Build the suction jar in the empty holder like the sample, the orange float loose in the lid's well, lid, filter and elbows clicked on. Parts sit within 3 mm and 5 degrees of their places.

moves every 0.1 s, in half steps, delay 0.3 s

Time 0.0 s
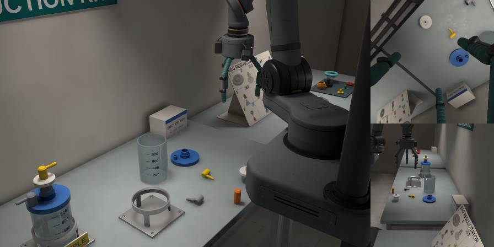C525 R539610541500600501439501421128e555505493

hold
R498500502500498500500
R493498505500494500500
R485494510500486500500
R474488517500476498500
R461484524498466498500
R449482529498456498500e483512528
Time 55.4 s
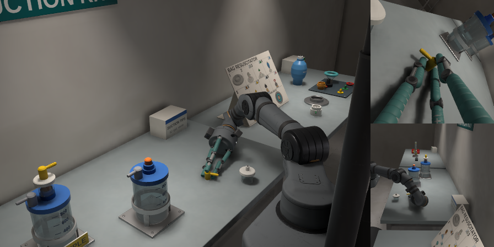C525 R516678528461530413488405472026e558622545

hold
R500504500
hold
hold
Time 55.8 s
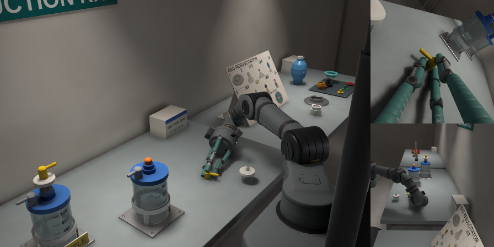C525 R516678528461530413488405472026e558622545

hold
R500502500502500498508
hold
hold
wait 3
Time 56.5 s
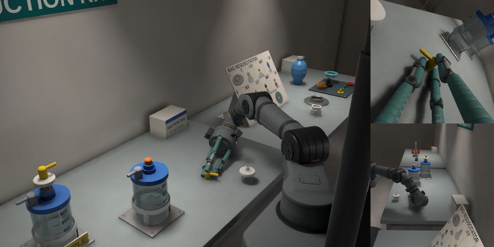C525 R516678528461531413487405472031e558622545

hold
R506494515502498500500
R513486528506498501510
R511484525518498500500
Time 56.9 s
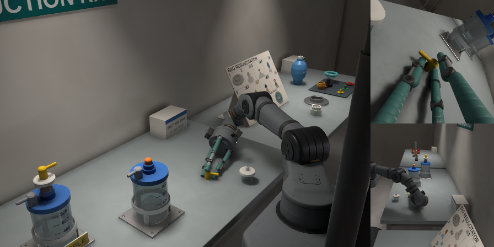C525 R516678528461531413487405472033e558622545

R505486509530496499500e512436483
R500488498536494498500
R498490496538492498500
R498492496539492496500
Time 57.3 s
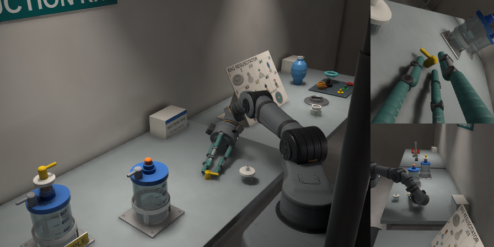C525 R518676532462539416488408463044e560615544

R499490494537490496500
R499490494537490496500
R499492494537490496500
R499492494537488496500
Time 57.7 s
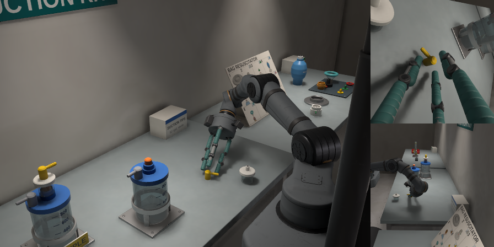C525 R518673531468562428489422438044e561598535

R499492494535486494500
R497492494535486494500
R497492494535486494500
R499490494535486492500
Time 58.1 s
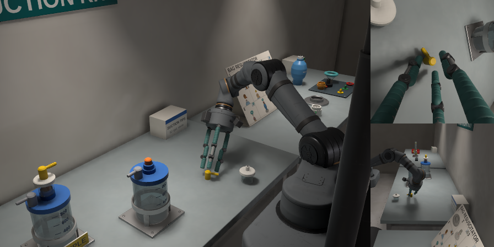C525 R517671530475580445493442419044e561585523

R499492494535486490500
R497492492533486490500e498474441
R499494492533486490500e498478443
R499494492534486488500
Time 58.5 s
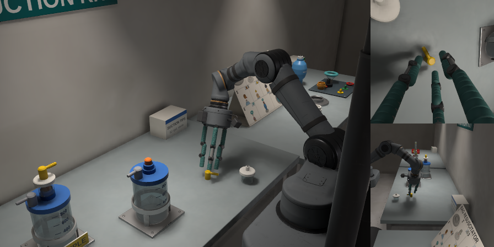C525 R517669528485593467499466406044e561575510

R497496494530486487500
R496500496523488490500
R500502498517492494500
R502502498508496497500
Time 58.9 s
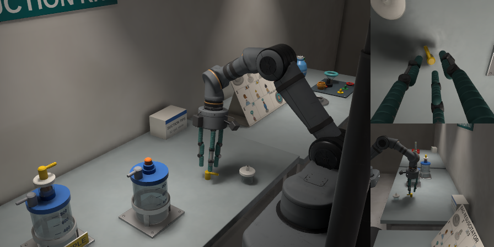C525 R516668527495599490507490401044e560570498

R500502498502498498500
hold
hold
R497516506500494500500
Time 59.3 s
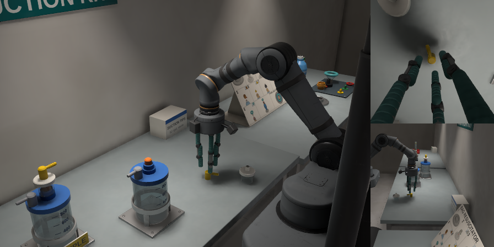C525 R516668526500600500512500401044e559569495

R495532510500490500488
R497540508500492500500
R500538504
R500524500
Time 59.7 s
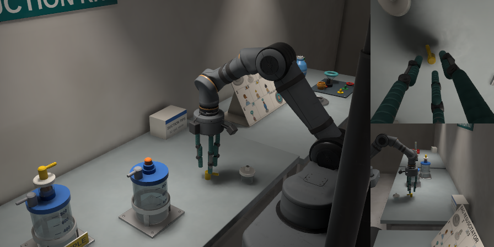C525 R515671527500600500515500401044e557571496

R500508498
hold
R500498500500500500468
hold
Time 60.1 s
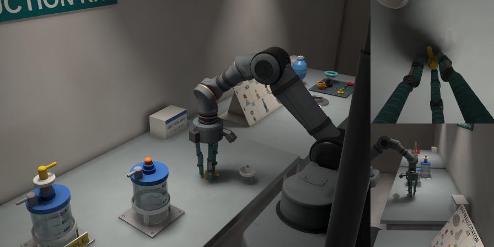C525 R515677528500600500518500402032e556573497

hold
hold
hold
hold
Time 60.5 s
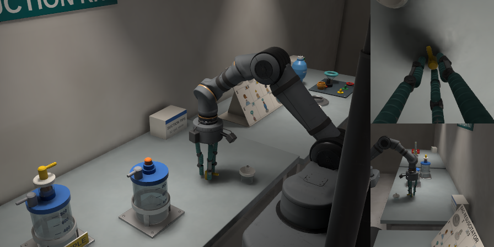C525 R515677528500600500518500402023e556573497

hold
hold
hold
hold
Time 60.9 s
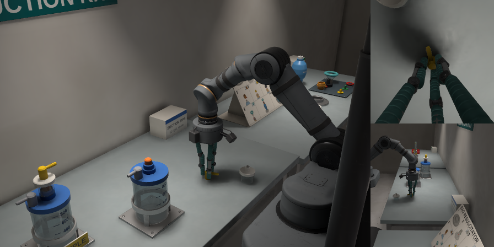C525 R515677528500600500518500402020e556573497

R506480499500496500500
R518460498500492500500
R545446493500484500500
R572444490500476500500
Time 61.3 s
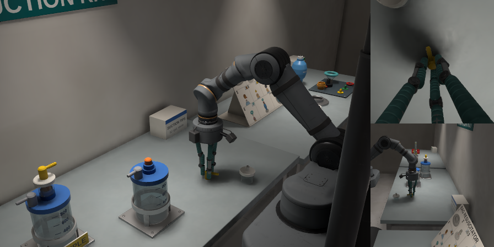C525 R515677527500600500518500402020e557572497

R588446488498472500500
R594450486498472498500
R594460488498472498500
R590470488498474498500
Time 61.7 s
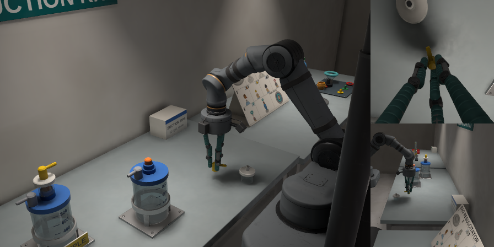C525 R526665526499600501531501405020e570563491

R570490490498480498500
R545510493498486498500
R520512498498492498500
Re496488502
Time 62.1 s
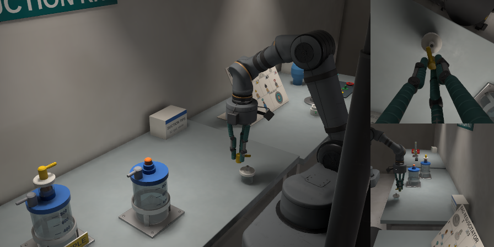C525 R546657523499600500549501413020e583558483

R502500500e496490502
Re496488502
hold
hold
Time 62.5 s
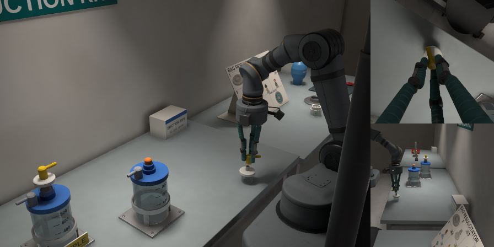C525 R550659522500600500554500416020e584557484

R498512500
R494522499
R494524499
R498520500
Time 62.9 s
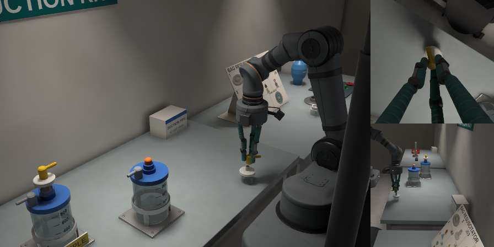C525 R550659522500600500554500416020e583556484

R502520500502500500500
R500520500
R500510500
hold
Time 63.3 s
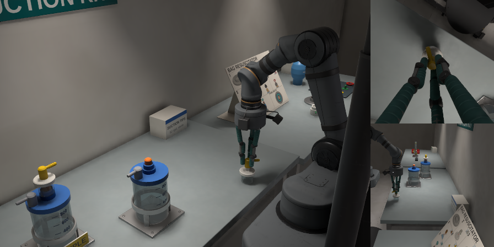C525 R549664522500600500554499416020e581557486

hold
R500512500
R500520500
R500526500
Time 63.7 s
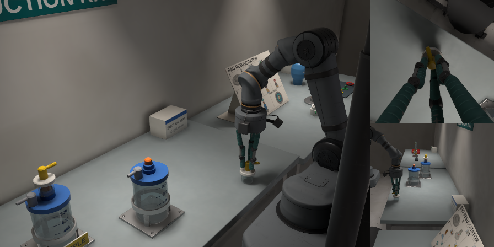C525 R549665522500600501554500416020e581557486

R500530500
R500530500
R500528500
R500512500
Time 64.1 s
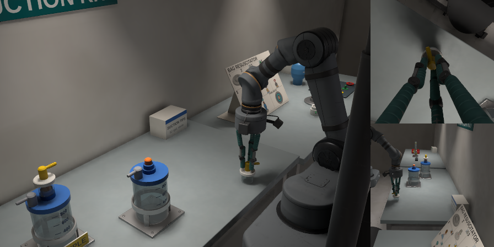C525 R549666522500600501553501415020e581558486

R500498500
R500484500
R500476500
R500482500
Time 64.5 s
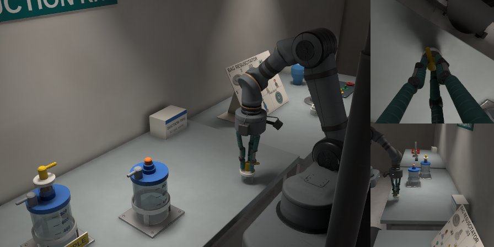C525 R549667522500600500553500415020e581558487

hold
hold
hold
R496478498502498500500
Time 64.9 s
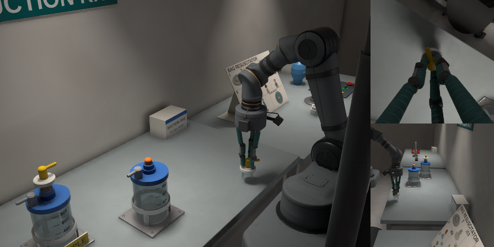C525 R549663522500600500553500416020e582557485

R489456493504494502500
R468440482510486505500
R445434472517480508500
R431432464521478508500
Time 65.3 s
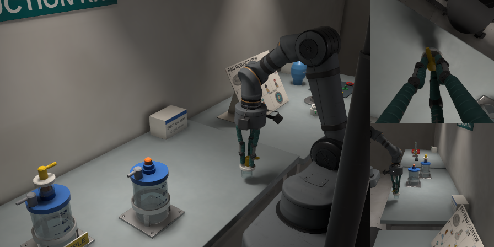C525 R548659522499600502555502417020e583556483

R428436462521478508500
R424440461519476508500
R422442459513476506500
R422444457506476505500
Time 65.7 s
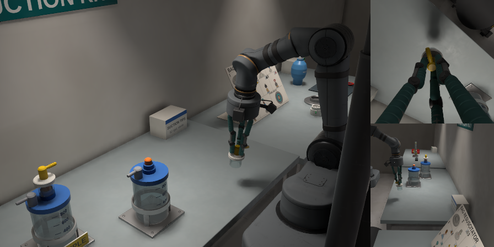C525 R535644515492598516567517428020e588553474

R420446455502476504500
R420448455500476504500
R421448453498478504500
R420448455498476502500
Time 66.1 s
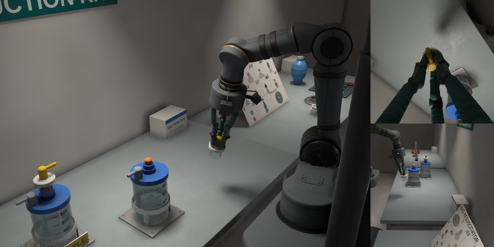C525 R518632505485597521578524442019e585553474

R419450453498476502500
R417454453494476495500
R419456453493476489500
R417460453492476483500
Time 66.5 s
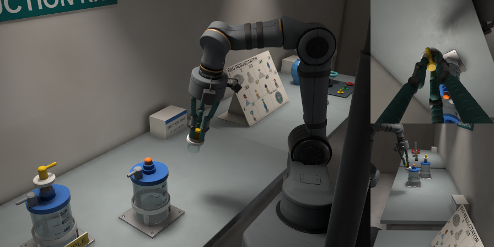C525 R500620495481597516586525456019e573553477

R417464451490478481500
R415472448490478479500
R421486453490478481500
R439506465493484487500
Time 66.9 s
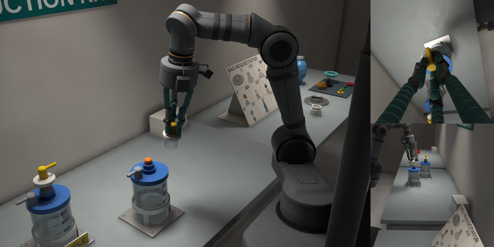C525 R483611485490599507595512471019e546556477

R466520480495488493500e446522496
R487516493
hold
R500502502500500500500
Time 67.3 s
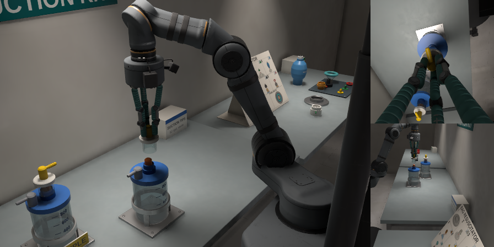C525 R470611477500600501599500483019e524561474

hold
R500500500
R500502500
R502512500500504500500
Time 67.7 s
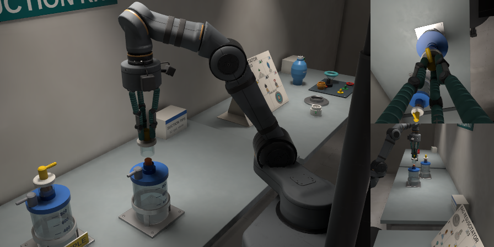C525 R469612477500600500599500484019e523561474

R504526502500508500500
R502534502
R500538502
R500534500
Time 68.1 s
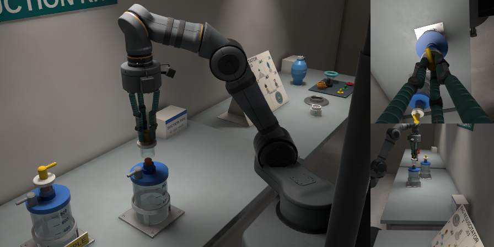C525 R470615477500600500598500481019e524562475

R502524500
R502514500500502502500
hold
R500500500
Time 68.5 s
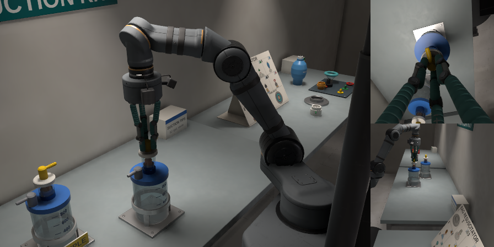C525 R470622477500600500598500480020e526563476

hold
hold
R500508500
R500516500
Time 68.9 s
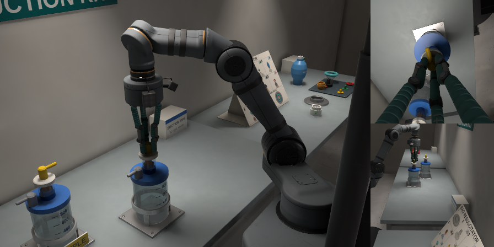C525 R470622477500600500598500479019e527563476

R500518500
R500522502
R500524502
R502520502
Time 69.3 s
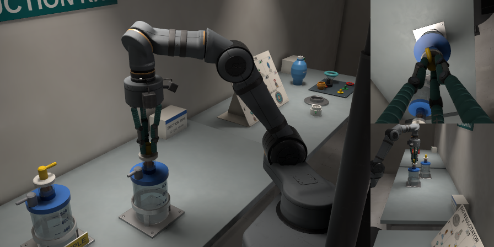C525 R470623477499600501598502479019e528563476

R500510502
R500498502
R500488502
R502482500
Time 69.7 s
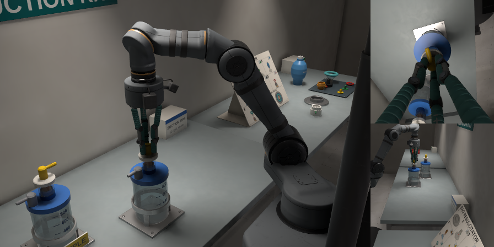C525 R470623477499600500598501479020e528563476

R502486500
hold
hold
hold
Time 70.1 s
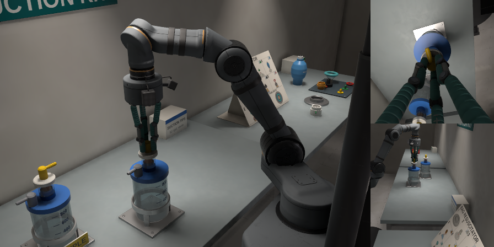C525 R470621477499600500598501479020e527563476

R500504500
R500508500
R500506500
R500502500500500500510
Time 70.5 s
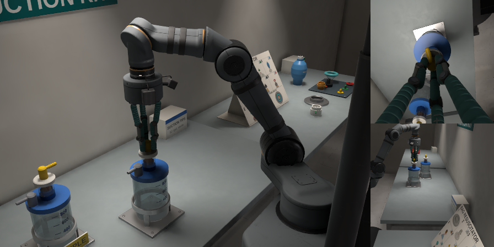C525 R470621477500600500598500479020e527563476

hold
R502500500
hold
hold
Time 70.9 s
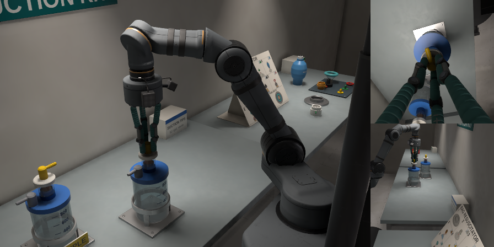C525 R470622477500600500598500479025e527563476

hold
hold
R500500500500500500470
hold
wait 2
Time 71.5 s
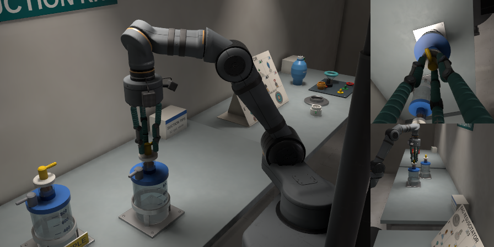C525 R470622477500600500598500479030e527563476

hold
hold
hold
hold
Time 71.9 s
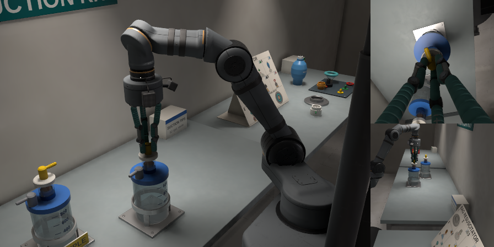C525 R470622477500600500598500479020e527563476

hold
R498496502500504500500
R498496502500506500500
R498496500500508500500
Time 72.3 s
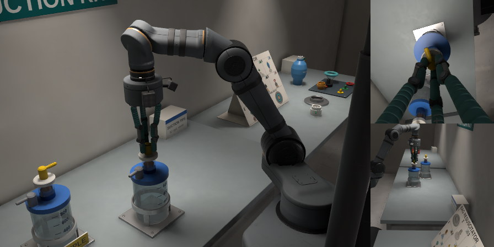C525 R470622477500600500598500479019e527563476

R500500498500508500500
R500502500
R500504500
hold
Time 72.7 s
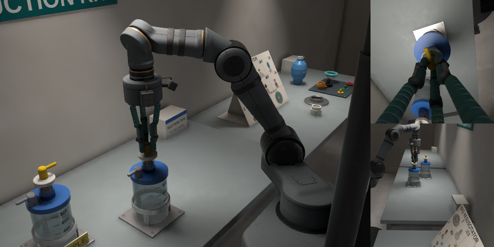C525 R469622477500600500597500475019e527563476

R500502500500500500510
hold
hold
hold
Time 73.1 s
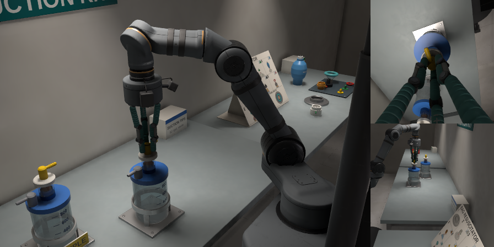C525 R469622477500600500596500474020e527563476

hold
hold
R500480500
R502458498500500502540
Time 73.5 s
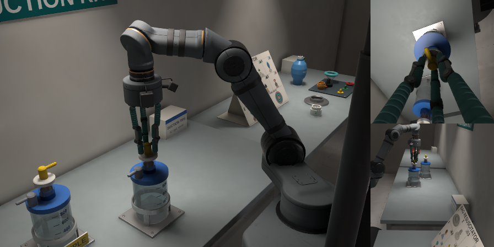C525 R469623477500600500596500474030e527563476

R517444492503500510540
R536438486508500521540
R548436483509500529540
R546442481509500529540
R534458486508500523540
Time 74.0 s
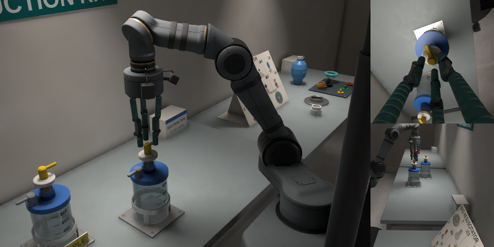C525 R471614476494600502596506474039e534559474

R521472490504500515540
R511486495501500506540
R502496498500500502540
R498500500500498500540
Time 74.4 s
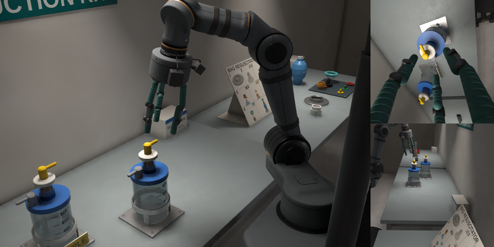C525 R480602473475596508593527475074e553554474

R500500500500500498532
hold
hold
hold
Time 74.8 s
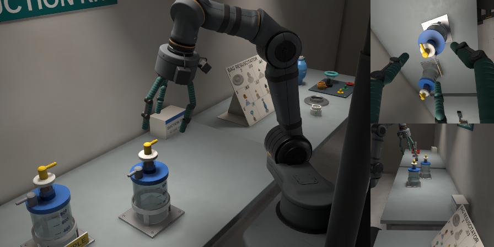C525 R481601472473596508593528475109e554554474

hold
hold
hold
hold
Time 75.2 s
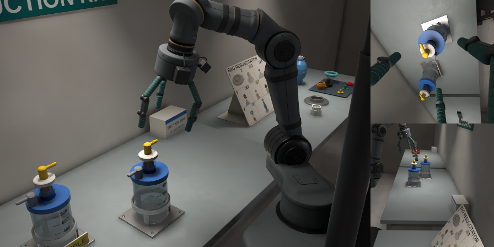C525 R481601472473596509593528475128e554554474

hold
hold
hold
hold
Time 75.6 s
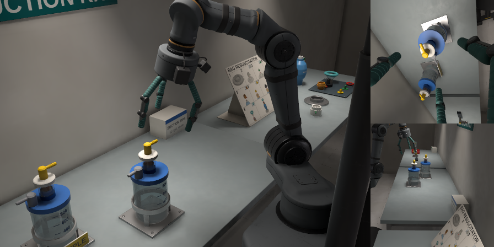C525 R481601472474596509593528475128e554554474

hold
hold
hold
hold
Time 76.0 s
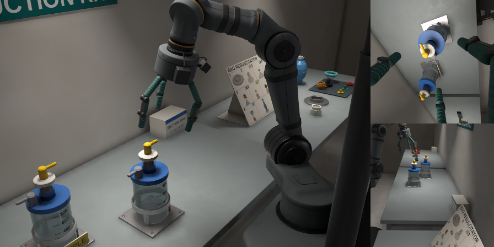C525 R481601472474596509593528475128e554554474

done
